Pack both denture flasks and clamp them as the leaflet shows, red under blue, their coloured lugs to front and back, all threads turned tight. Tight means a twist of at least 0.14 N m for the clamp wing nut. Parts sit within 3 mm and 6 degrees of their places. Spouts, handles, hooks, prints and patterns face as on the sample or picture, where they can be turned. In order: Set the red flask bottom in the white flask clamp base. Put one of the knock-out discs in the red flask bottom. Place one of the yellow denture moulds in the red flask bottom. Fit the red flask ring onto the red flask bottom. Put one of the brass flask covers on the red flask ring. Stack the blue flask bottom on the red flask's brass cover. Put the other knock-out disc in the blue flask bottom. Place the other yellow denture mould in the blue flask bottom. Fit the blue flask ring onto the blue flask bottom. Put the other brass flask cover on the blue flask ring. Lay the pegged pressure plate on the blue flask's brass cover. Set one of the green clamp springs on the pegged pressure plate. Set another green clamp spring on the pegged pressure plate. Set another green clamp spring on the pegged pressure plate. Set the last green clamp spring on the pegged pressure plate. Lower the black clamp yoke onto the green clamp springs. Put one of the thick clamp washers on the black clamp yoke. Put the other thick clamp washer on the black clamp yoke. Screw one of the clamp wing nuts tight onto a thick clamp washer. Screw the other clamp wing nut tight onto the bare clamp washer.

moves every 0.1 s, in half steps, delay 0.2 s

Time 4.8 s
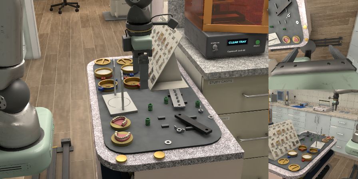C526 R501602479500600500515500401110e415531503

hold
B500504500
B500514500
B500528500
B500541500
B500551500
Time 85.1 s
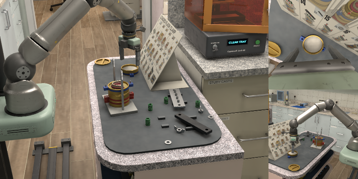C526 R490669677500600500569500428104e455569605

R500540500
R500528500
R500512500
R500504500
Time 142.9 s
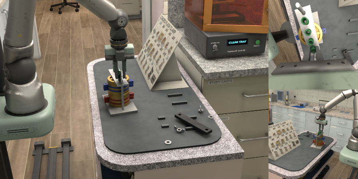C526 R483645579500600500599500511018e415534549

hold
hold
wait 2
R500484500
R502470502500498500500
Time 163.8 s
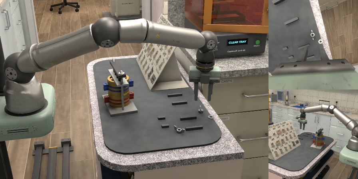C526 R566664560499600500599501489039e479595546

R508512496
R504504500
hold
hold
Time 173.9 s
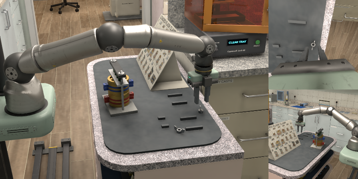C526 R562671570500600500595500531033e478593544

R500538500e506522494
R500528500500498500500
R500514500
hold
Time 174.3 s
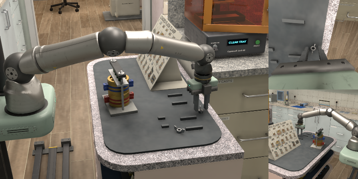C526 R562679570500600500595500531033e479597544

hold
R500500500500500500477
hold
hold
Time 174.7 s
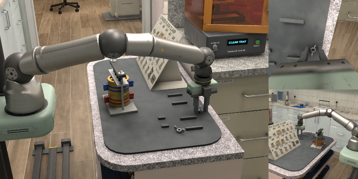C526 R563680570500600500595500532033e479597544

hold
hold
R500500500500500500492
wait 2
R500484500500498500500
R496466500500494500500
R480446501500478500500
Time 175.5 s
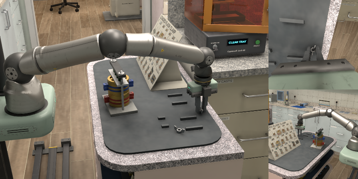C526 R563680570500600500595500532017e479597544

R460434502500460500500
R438432502500450500500
R420436503500444500500
R410442505500442502500e440430450
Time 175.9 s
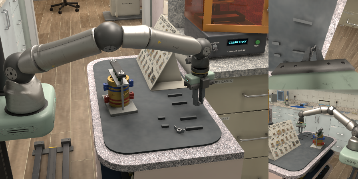C526 R556668571501600500585499552017e473584538

R404446504500442502500
R404450504500442502500
R404450506502442502500
R404452504502442502500
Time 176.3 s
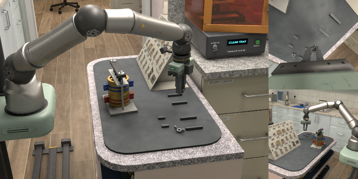C526 R536655571501600500555500584017e458568528

R404452504500442502500
R404450506500442502500e427458471
R404450506500442502500e425464469
R404452504502442500500
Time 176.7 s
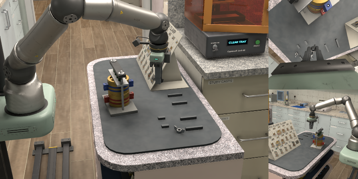C526 R515644572500600500513500599017e442557522

R406452504502442502500
R414458503500448502500
R428470503500456502500
R450488504500470502500e475510469
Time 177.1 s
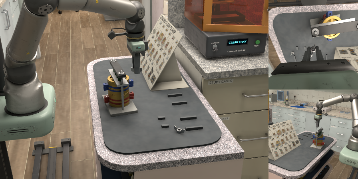C526 R494634573500600500469500595017e425550516

R474504503502482502500e499520470
R490506502e509520476
R498502500500498500500e509516482
Re506510490
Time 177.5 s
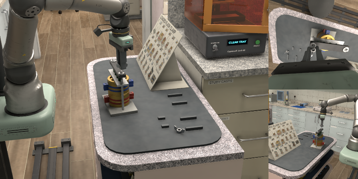C526 R484632573500600500451499587017e423553510

hold
hold
R500502498
R500504496
R500506496
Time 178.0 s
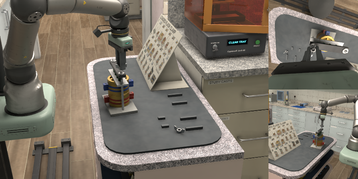C526 R484632573500600500450500587017e424554509

R500508498
R500508500
R500508500
R500508500
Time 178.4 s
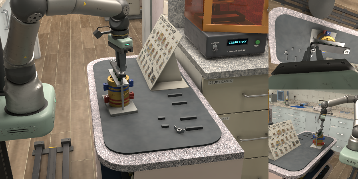C526 R484634573500600500450500587017e424555508

R500500500
hold
hold
hold
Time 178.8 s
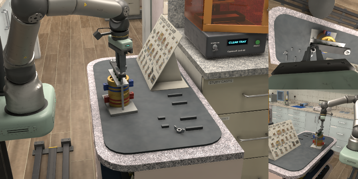C526 R484635573500600500450500587017e424555508

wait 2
R500500498500502500500
R502500498500516500500
R502500500500534500500
R502500500500564500500
R502500500500592500500
R502500498500602500500
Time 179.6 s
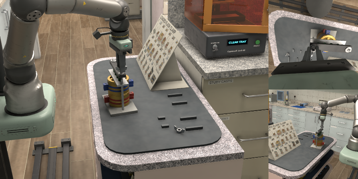C526 R484635573500600500468500595017e422551512

R502500498500604500500
R502500498500604500500
R502500498498604500500
R502500498498606500500
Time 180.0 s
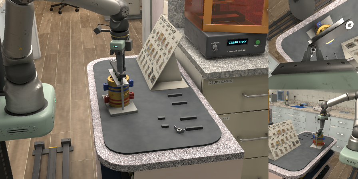C526 R484635573500600501543499590017e415541526

R502500498500604500500
R502500498498604500500
R502500498498606500500
R500500498500604500500
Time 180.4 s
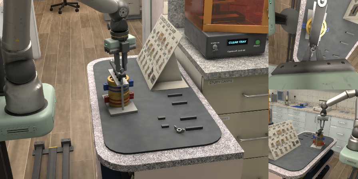C526 R484635573500600501594500533017e410534542

R500500496500604500500
R500500496498604500500
R500500498498604500500
R500500498500604500500
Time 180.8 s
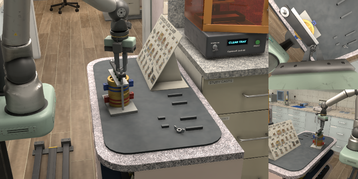C526 R484635573501600500590500456017e408532553

R500500498500604500500
R500500498500604502500
R500500498500604502500
R500500498500604500500
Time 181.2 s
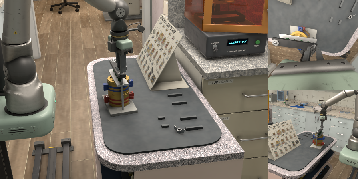C526 R484635573500600500531500405017e407532556

R500500498500604500500
R500500498500602500500e500500498
R500500498500602500500
R500500500500604500500
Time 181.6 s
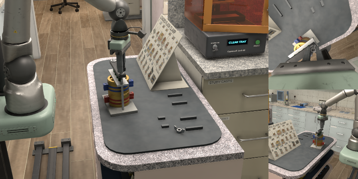C526 R484635573500600500454500411017e407531557

R500500500500604500500
R500500500500602500500
R500500500500604500500
R500500500500604500500
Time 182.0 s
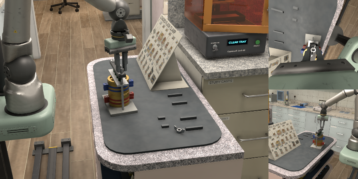C526 R484635573500600500404500471017e407531558

R500500500500602500500
R500500500500602500500
R502500500500598500500
R502500500500576500500
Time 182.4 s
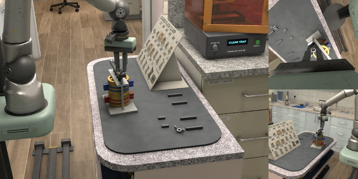C526 R484635573500600500412500547017e407531560

R502500500500548500540
R502500500500522500500
R500500500500506500500
hold
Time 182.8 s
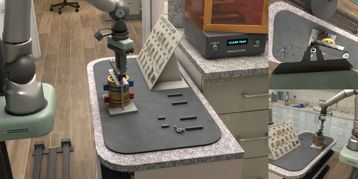C526 R484635573500600500445500583048e407531560

hold
hold
R500500500500454500500
R500500500500408500500
R500500500500394500500e500500490
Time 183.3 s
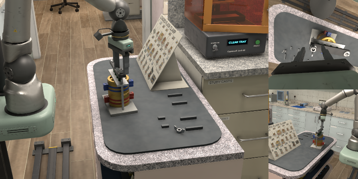C526 R484635573500600500442500581057e407531560

R500500500500392500500
R500500498500392500500
R500500500500392500500
R500500500500392500500
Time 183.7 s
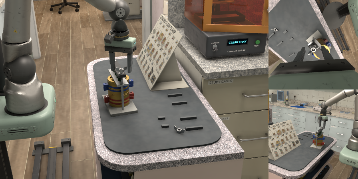C526 R484635573500600500401500514057e407531559

R500500500500392500500
R500500500500392500500
R500500500500392502500e502502488
R500502500500392502500
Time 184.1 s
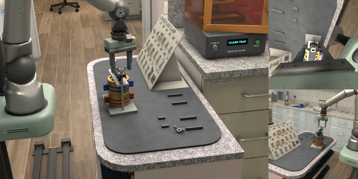C526 R484635573500600500423500436057e407531558

R500500500500392500500
R500500502500392500500
R500500500500392500500e503500486
R500500500500392500500
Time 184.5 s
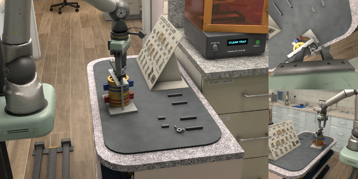C526 R484635573500600500495500400057e407532556

R500500498500392500500
R500500500500392500500
R500500500500392500500e503504476
R500500500500392500500
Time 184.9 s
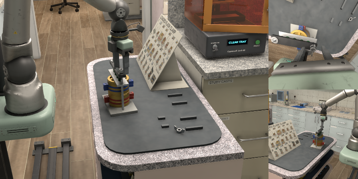C526 R484635573500600500571500429057e408532553

R500500498500392500500
R500500500500392500500e510510454
R500500500500392500500
R500500500500392500500
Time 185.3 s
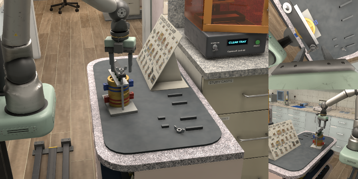C526 R484635573500600500600500504057e409533545

R500500502500392500500
R500500500500394500500
R500500500500394500500
R500500500500392500500
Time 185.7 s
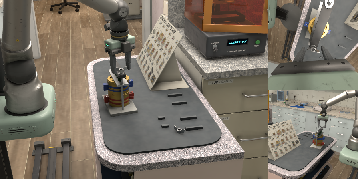C526 R484635573500600500564500577057e414539530

R500502500500392500473
R500502500500394500500
R500500500500400500500
R500500500500438500500
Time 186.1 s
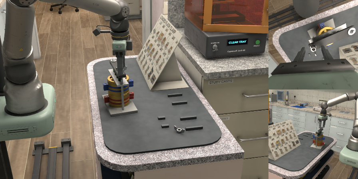C526 R484635573500600500487500599033e421550514

hold
hold
R500500500500500500480
hold
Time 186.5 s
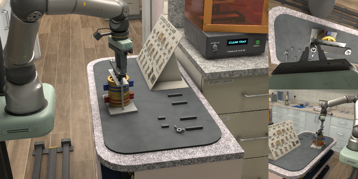C526 R484635573500600500451500587030e424554509

hold
hold
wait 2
R500500498500546500500
R500500498500592500500
